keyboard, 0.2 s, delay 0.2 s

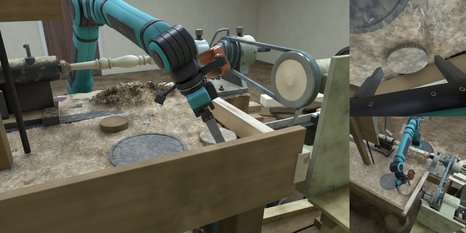R 94 293 619, 45 89 3, -7 0 100, 110. Camera 326, -1 38 92, 100 2 0

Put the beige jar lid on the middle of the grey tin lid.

> d2 f2
